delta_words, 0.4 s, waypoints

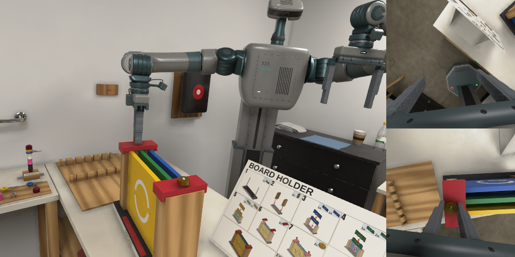R -176 265 836, 0 100 0, 34 0 -94, 31. L 500 55 770, 0 100 0, -100 0 6, 128. Base. Camera 551, 2 24 97, 100 -10 0

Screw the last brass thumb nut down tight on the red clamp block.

R right 1 cw 57 close 10 L right 0 B500500500
